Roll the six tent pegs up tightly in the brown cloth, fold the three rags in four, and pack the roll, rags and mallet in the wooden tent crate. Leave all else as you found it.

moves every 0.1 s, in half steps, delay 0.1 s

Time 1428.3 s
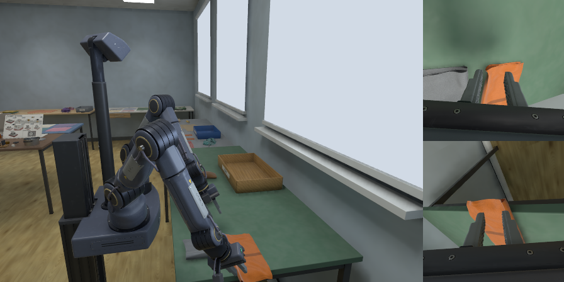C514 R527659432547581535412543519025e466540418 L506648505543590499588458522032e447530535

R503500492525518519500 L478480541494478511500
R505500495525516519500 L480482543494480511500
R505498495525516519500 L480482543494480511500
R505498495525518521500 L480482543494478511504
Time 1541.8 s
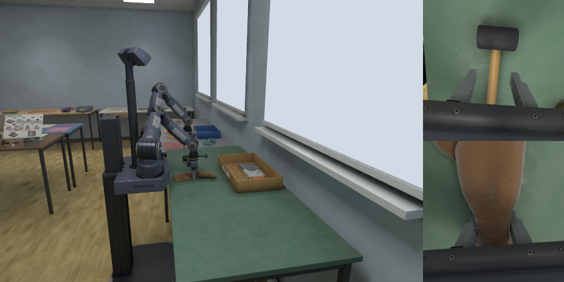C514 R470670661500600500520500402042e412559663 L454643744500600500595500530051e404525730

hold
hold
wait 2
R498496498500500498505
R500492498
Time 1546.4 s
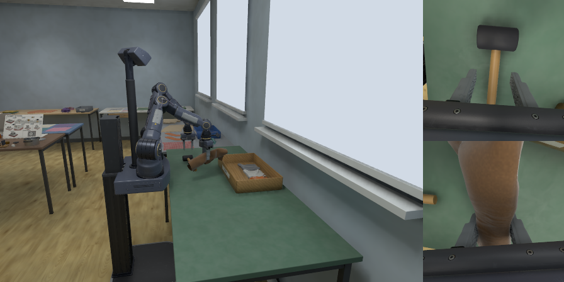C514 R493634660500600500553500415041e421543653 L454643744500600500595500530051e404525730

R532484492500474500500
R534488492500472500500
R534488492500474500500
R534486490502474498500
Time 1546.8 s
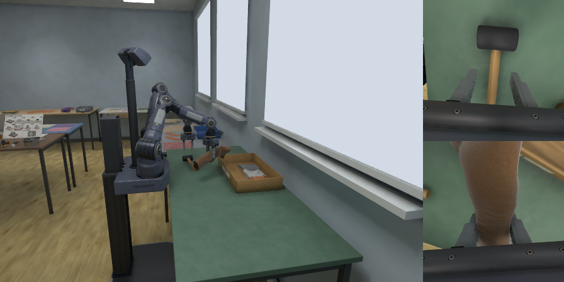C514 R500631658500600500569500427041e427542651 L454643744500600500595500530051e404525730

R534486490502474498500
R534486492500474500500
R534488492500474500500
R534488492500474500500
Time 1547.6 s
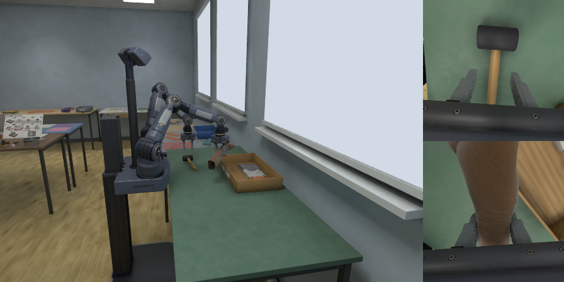C514 R516626655500600500591500459041e442541645 L454643744500600500595500530051e404525730

R536488492500472500500
R540492491500474498500
R546496492501476494500
R552500493499474494500
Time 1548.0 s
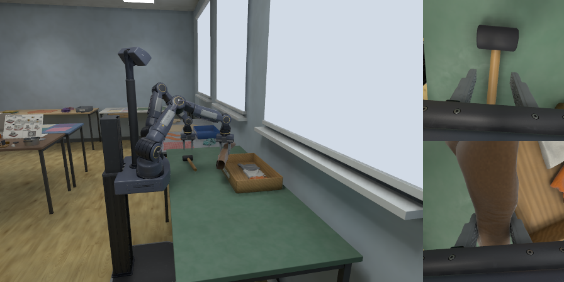C514 R524625654501600500597499478041e449542642 L454643744500600500595500530051e404525730

R552500493499474494500
R554500494501474492500
R552500493501474492505
R552502493499474494505
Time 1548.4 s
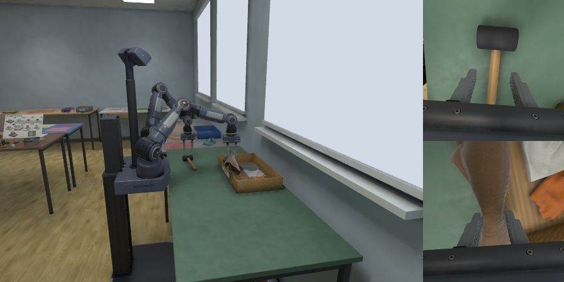C514 R536625653506600501600494497037e457546640 L454643744500600500595500530051e404525730

R540502495499480494500e529522497
R519500495e512514502
R503498496502498498496
hold
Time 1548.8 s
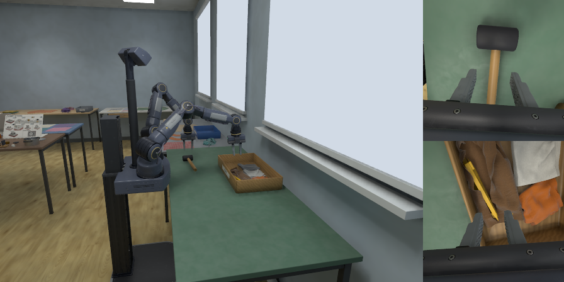C514 R543626653509600501599491509028e462550639 L454643744500600500595500530051e404525730

R496498497500502500496
hold
R498498498500500500496
hold
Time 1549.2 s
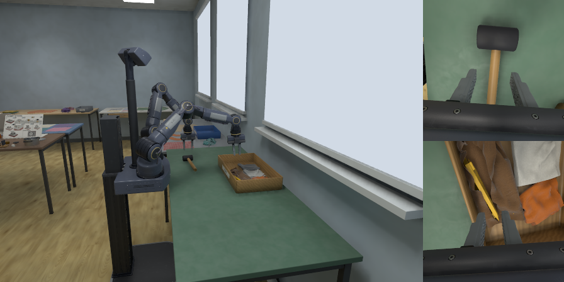C514 R543626653509600501599491508020e462550639 L454643744500600500595500530051e404525730

R498500498500500500496
hold
R498498498500500500496
hold
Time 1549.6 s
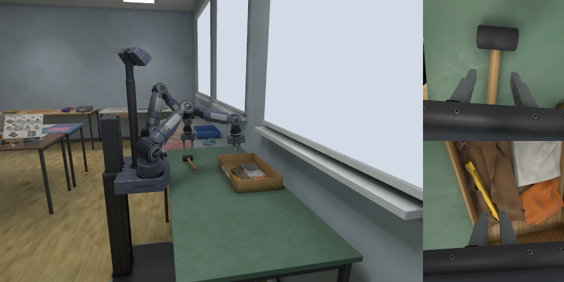C514 R543626653509600501599491508012e462550639 L454643744500600500595500530051e404525730

R499498496500500500497
hold
R498498498500500500497
hold
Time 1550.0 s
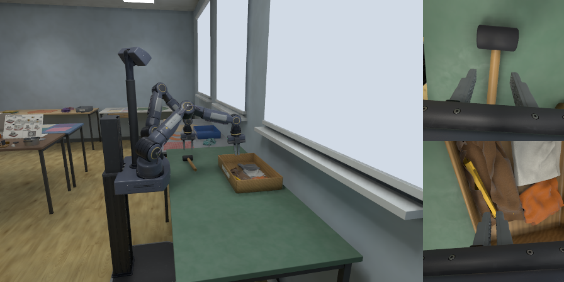C514 R543626653508600501599491508001e462550638 L454643744500600500595500530051e404525730

hold
R494496523500498500531
R489492549500494498540
R487490561500492498540
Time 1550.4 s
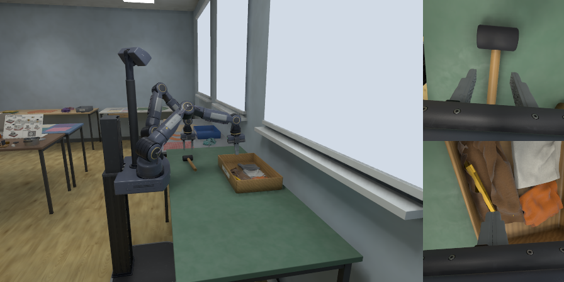C514 R542625656509600501599491509000e462550639 L454643744500600500595500530051e404525730

R489488561500494500540
R489488559500494500540
R489490559502494498540
R489490559502494498540
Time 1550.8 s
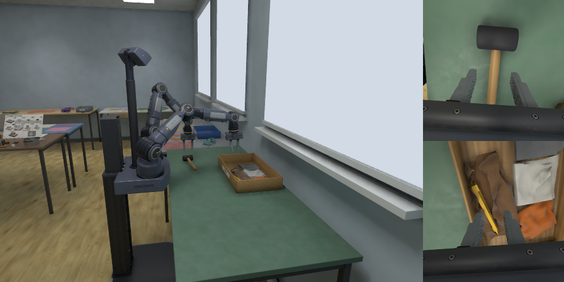C514 R540623669509600501599491514037e461554643 L454643744500600500595500530051e404525730

R489490561500492498540
R489490559500492500531
R490490553500494500500
R494494531
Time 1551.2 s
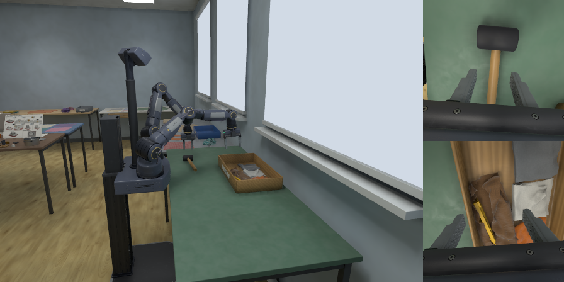C514 R538621683510600502598490519090e462559646 L454643744500600500595500530051e404525730

R496496509
hold
hold
hold
hold
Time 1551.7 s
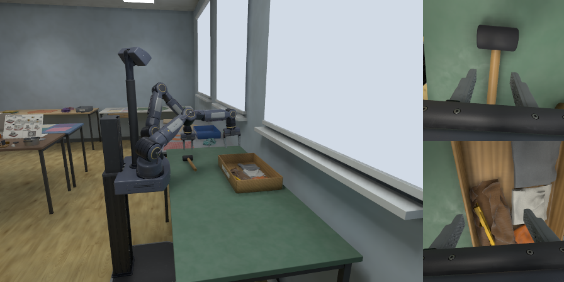C514 R538621686510600502597490520090e463562646 L454643744500600500595500530051e404525730

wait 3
R501498484502514500497 L508486489500506500500
R503498470502528500495 L517474483500514500500
R505498464502532502500 L524470480500514498500
R505498464502534502500 L526474480500512498497
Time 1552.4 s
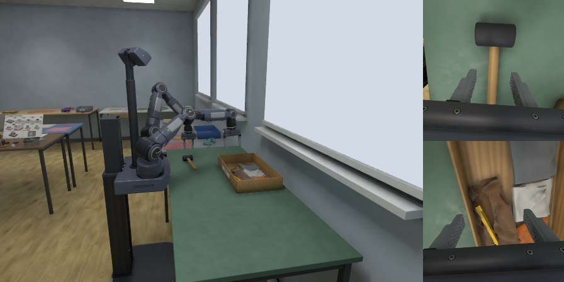C514 R539621683510600502599490510090e463560646 L456641742500600500597500525051e404525729

R505498464502534500500 L530482481
R504498466504532501495 L532486483
R504500466504534503500 L535486484
R506500465502534502500 L533486484
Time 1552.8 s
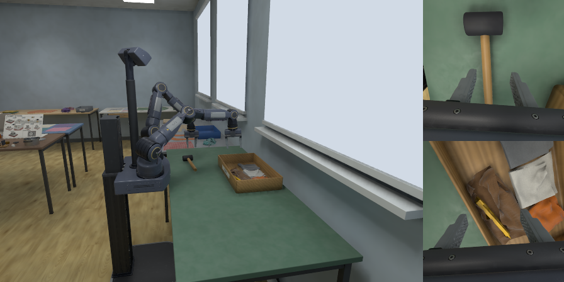C514 R540621676509600501599492486080e462558645 L462637739500600500598500520049e405525729

R506498465502534502500 L535486484500500500500
R504498466502532502495 L533486486
R504498466502534502500 L535486484
R504500466502534500500 L535486484500500500497
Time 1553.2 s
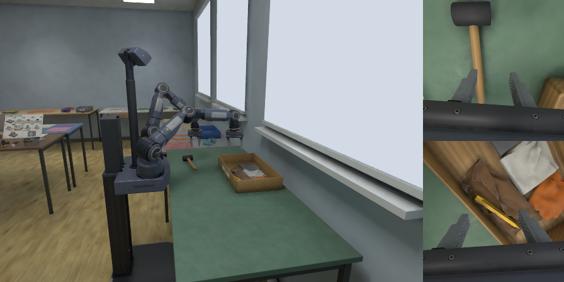C514 R541621669507600501592494462075e463557643 L470634736500600500598500520048e409526730

R504500466502532500500 L535486484
R504498466502532502495 L535486484
R504498466504532503500 L533490484
R504498466504534503500 L534494480
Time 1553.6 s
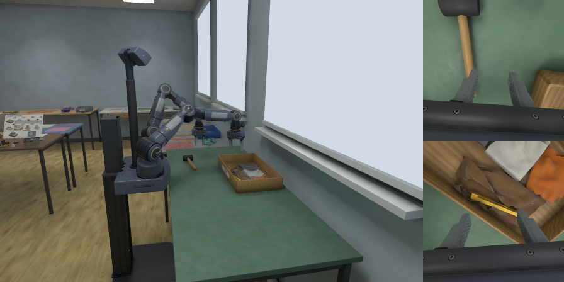C514 R543621663506600501580495440070e463556642 L478631733500600500598500520045e414527730

R506500469502536500500 L532496479
R505504470500536500495 L533496478
R505506472500536502500 L533498478
R507504473502536502500 L533498476
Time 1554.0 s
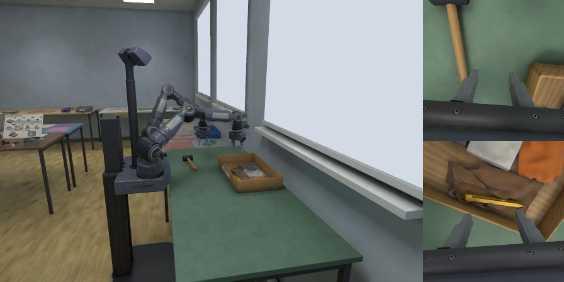C514 R544621656505600501562497421065e464555641 L485631729500600500598500520045e419529730

R507504471502536502500 L533498478
R505504470500536502495 L533498478500500500497
R505504472500538502500 L533498478
R507504475500538500500 L533498476
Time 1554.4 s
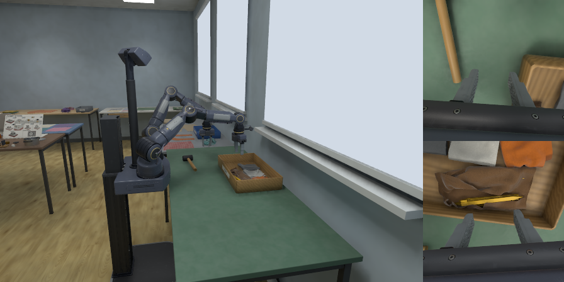C514 R546623651503600500538499408060e466556640 L493631725500600500598500520045e425532730

R507504473502536500500 L533498476
R507504473502536502495 L535498476
R505504470500536502500 L533500478
R505506472500536502500 L533498478
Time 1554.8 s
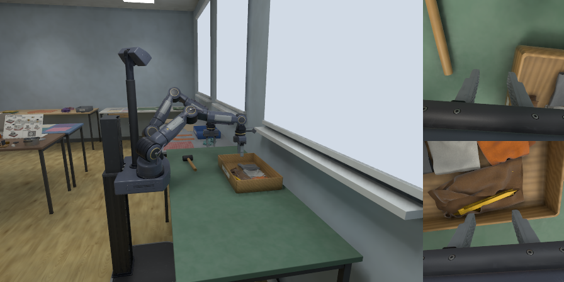C514 R548624645502600500511500401055e468558639 L500631720500600500598500520042e432534729

R505506472502536500500 L531498477
R507504473502538500495 L533498478
R507502475500536502500 L533498478
R505506474500536502500 L533498478
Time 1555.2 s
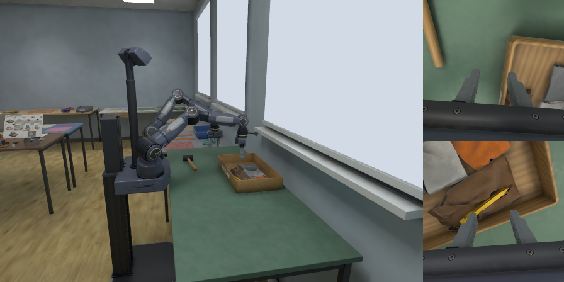C514 R550625640501600500484500401050e470559638 L507631716500600500598500520042e438537727

R504510480500536500500 L533498478
R503510486500534500500 L533498478
R500512490500534500500 L533500478
R500512490500534500496 L531500477500500498497
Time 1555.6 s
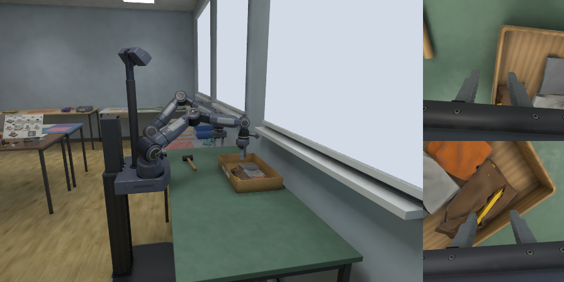C514 R551627636500600499458500409050e472561637 L515631711500600500598500520042e444540725

R500514490500536500500 L531502475
R502514490500534500495 L529504473
R502514490500534500500 L525508472
R502512490500534500500 L524510470
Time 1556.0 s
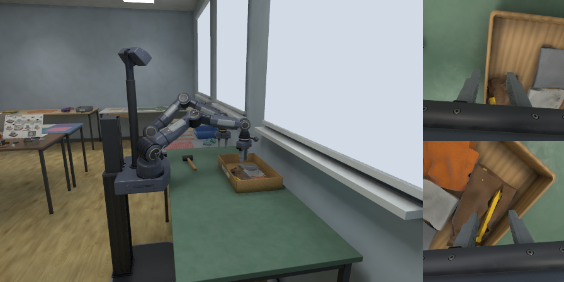C514 R551630634500600499436500423045e473563637 L522631706500600500598500521039e450544721

R500512488500536500500 L522510469
R500514490500536500500 L524510470
R502514490500534500500 L524510470
R502512490500534498496 L524512470
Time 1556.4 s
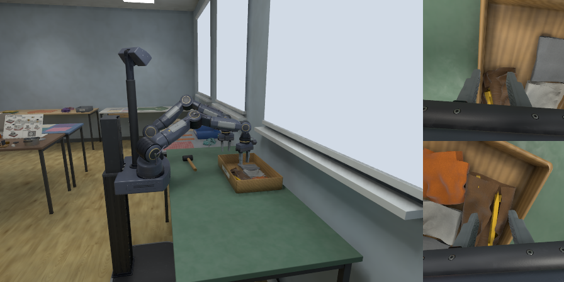C514 R552633633500600499419499442045e474565638 L527634700500600500598500520039e455547718

R502512490500536498500 L524512470
R499512492500536500495 L522512469
R500514490500534500500 L524510470
R500512490500532500500 L522510471
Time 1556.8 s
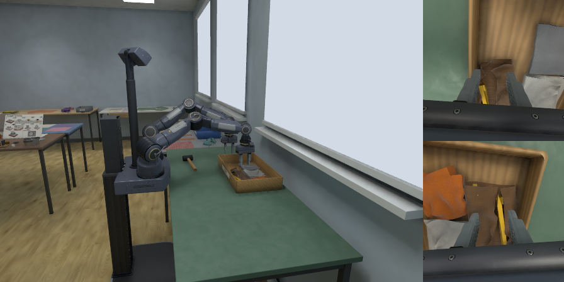C514 R553636631500600499406500465040e475567638 L533637694500600500598500520039e461552713

R499508494500520500500 L511506482
hold
hold
hold
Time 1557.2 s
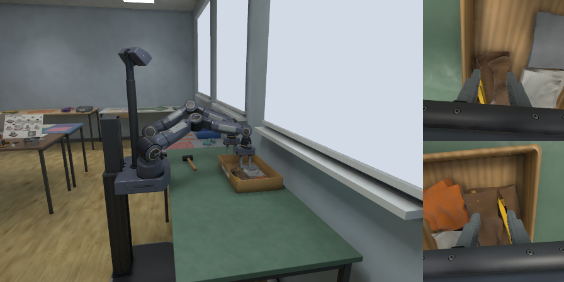C514 R553638630500600499402500480040e475569638 L536638690500600500598500520039e464555710

R498498498
L500498500
hold
hold
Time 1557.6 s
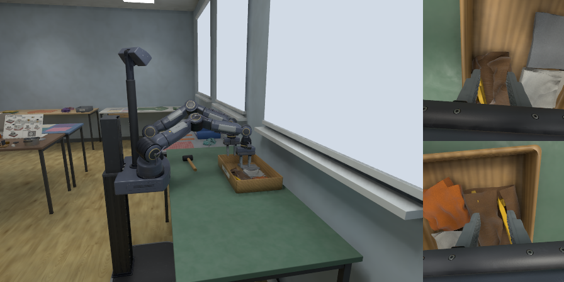C514 R553638630500600499402500479040e476569638 L536638690500600500598500520039e464555710

hold
L497502504497488508500
L498506512492474513497
R498498500 L499510516489466514500
L499508514489466514500
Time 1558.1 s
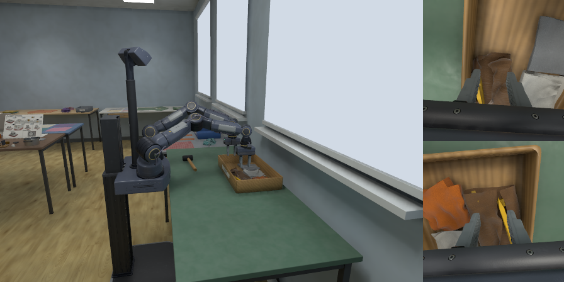C514 R553638630500600499402500479040e476569638 L536639691496600497595505529039e465557710

L498508512489468514500
L497510514489468514500
L497510514489468514497
L500508512489466514495
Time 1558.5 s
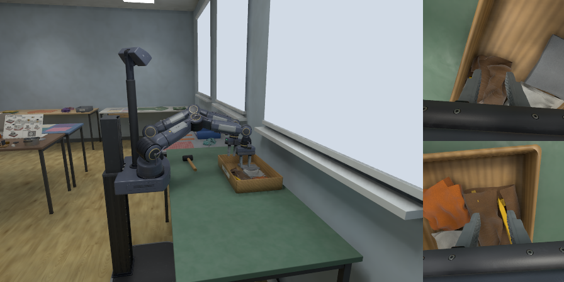C514 R553638630500600499402500479040e475568638 L536641695487598487584518550036e468564712

L500508512489466514500
L500508512491468515500
L500508512491468515500
L500508512489466514497
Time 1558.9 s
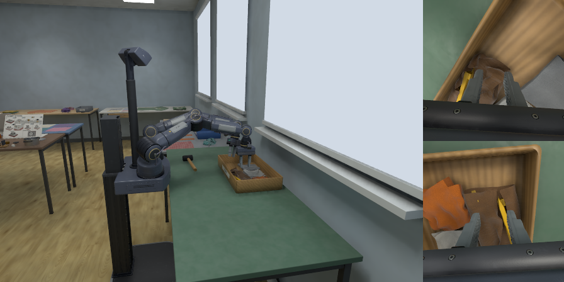C514 R553638630500600499402500479040e475568638 L537643698481595475567531567031e470572713

L500508512490468512500
L500508512488468512500
L501508504484468509500
L501510496480468507500
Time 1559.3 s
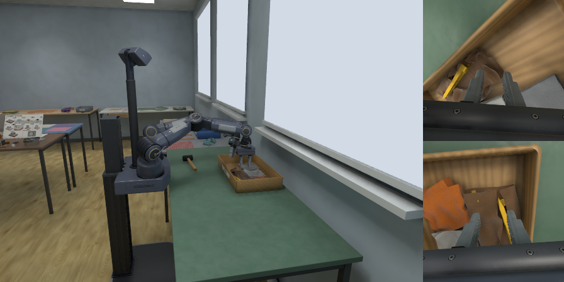C514 R553638630500600499402500479040e475568638 L537645701479590463545543578028e472580715

L501512492481470503500
L501512492479470502500
L503510492479468502500
L503510494479468502497
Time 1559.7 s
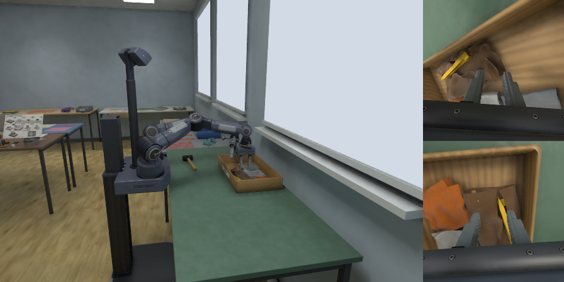C514 R553638630500600499402500479040e475568638 L538648700487583446525556579028e470582722

L503508492479468502500
L503510494479468502500
L505510495479468502500
L505510495481470503500e479518537
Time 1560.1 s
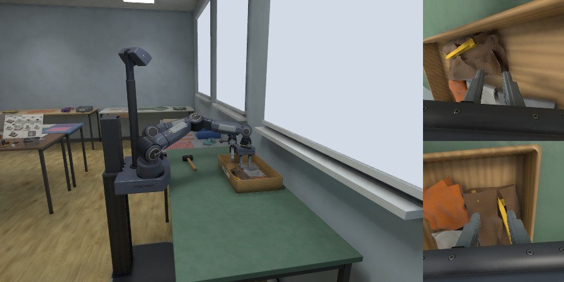C514 R553638630500600499402500479040e475568638 L540651699499573432505568573025e465583730

L505510493481470503500e481520535
L504512491481474503500
L506520481488484500500
L505526470496494499500
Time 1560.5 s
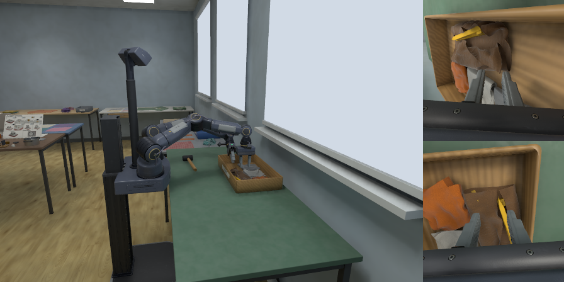C514 R553638630500600499402500479040e475569638 L541653698513563424489577562025e461586737

L503518474
hold
hold
hold
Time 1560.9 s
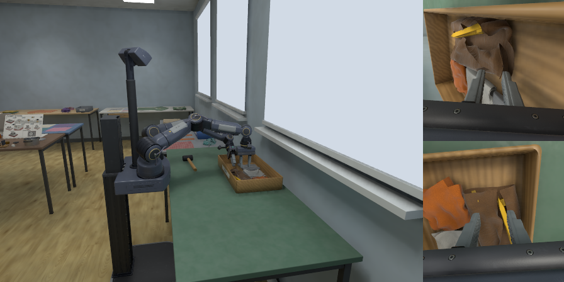C514 R553638630500600499402500479040e475569638 L542657693515562423488579560025e461588737

L498500498
L499502494
L500504490
L500504488
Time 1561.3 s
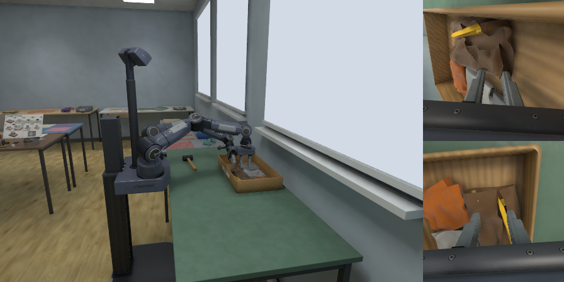C514 R553638630500600499402500479040e475569638 L542658693516562423488579561025e462588737

L498506487
L498504487
L500504488
L500504488
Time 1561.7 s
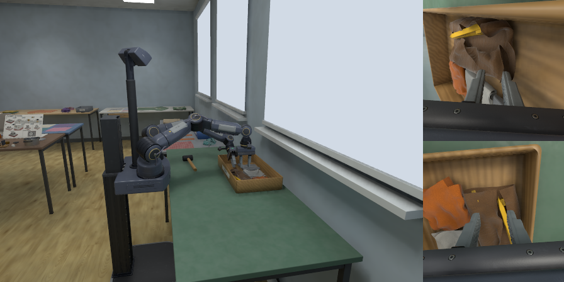C514 R553638630500600499402500479040e475569638 L543659691516562423488579561025e462589736

L500506488502498500500
L500504490
hold
L497500495
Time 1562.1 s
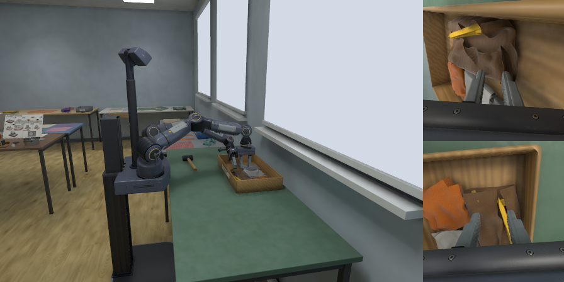C514 R553638630500600499402500479040e475569638 L543660689516562424487578561025e463589735

hold
hold
L498498500500500498492
hold
hold
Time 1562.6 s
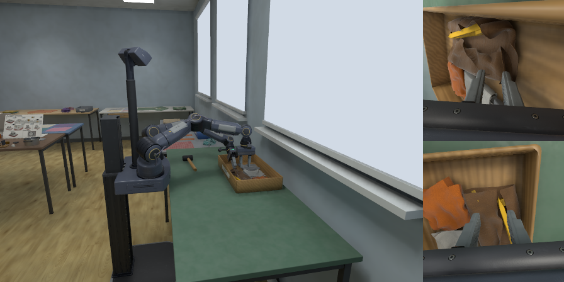C514 R553638630500600499402500479040e475569638 L543661689516562424487578561025e463589735

hold
hold
L498498498500500500493
hold
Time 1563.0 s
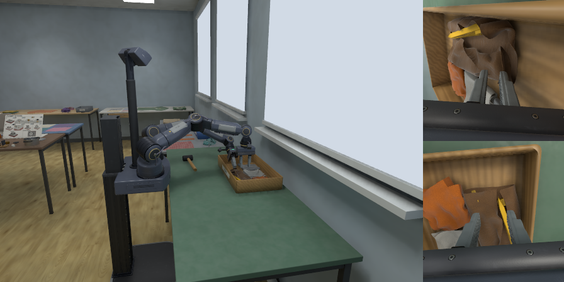C514 R553638630500600499402500479040e475569638 L543661689516562424488578561017e463589735

L498498498500500500496
hold
L498498498500500500497
hold
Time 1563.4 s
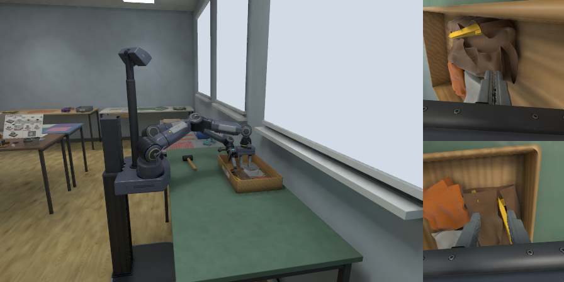C514 R553638630500600499402500479040e475569638 L543661689516562424487578561002e463589735

hold
L498494500514500503509
L500492502527502507517
L500488502533502508500
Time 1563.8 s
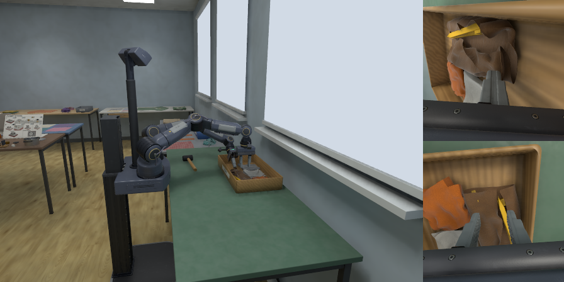C514 R553638630500600499402500479040e475569638 L543661689516565426487576564000e463588734

L499490504533500508521
L499492504533500506500
L500496502533500506504
L500500500533500506500
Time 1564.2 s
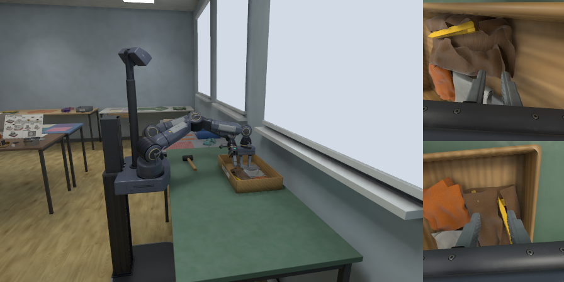C514 R553638630500600499402500479040e475569638 L544659690511581443484558580023e466577727

L500502498533500506504
L500502498533500506500
L500502500531500508500
L498500500520500504500
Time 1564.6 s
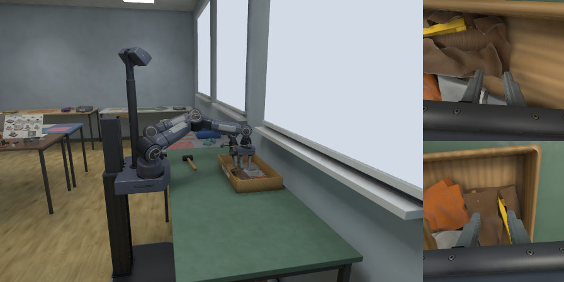C514 R553638630500600499402500479040e475569638 L544659690507593465481536591031e469571717

L498500500508500501500
L498498502
hold
hold
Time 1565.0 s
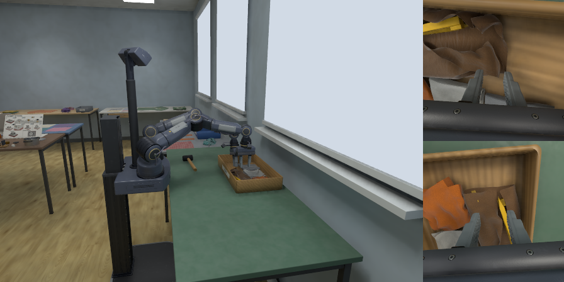C514 R553638630500600499402500479040e475569638 L544660690505596473481527594031e470570712

hold
L498500498
L498506498
L498510498502500500500
L496510499
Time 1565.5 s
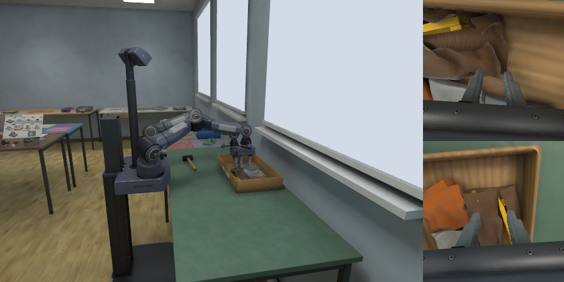C514 R553638630500600499402500479040e475569638 L544661690505596473481527594031e470570712

L496510497
L498510500502500500500
L498510500
L498510498502500498500
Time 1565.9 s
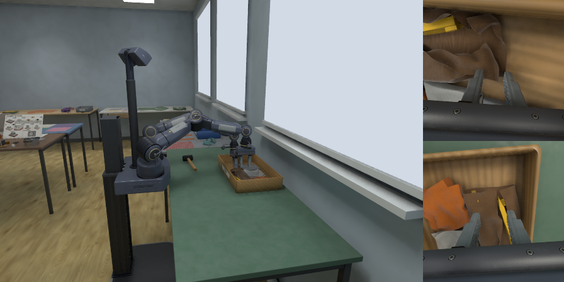C514 R553638630500600499402500479040e475569638 L544663690505597474481526595031e471571712

L496510497
L498510498502500500500
L498508500
hold
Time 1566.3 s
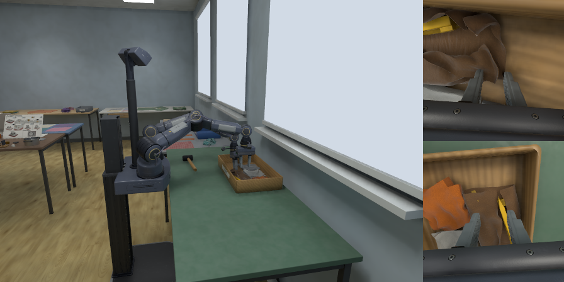C514 R553638630500600499402500479040e475569638 L544666690505597476481525595031e471572711

hold
L496496497500500500494
hold
L499498496500500500490
L499498494500500498490
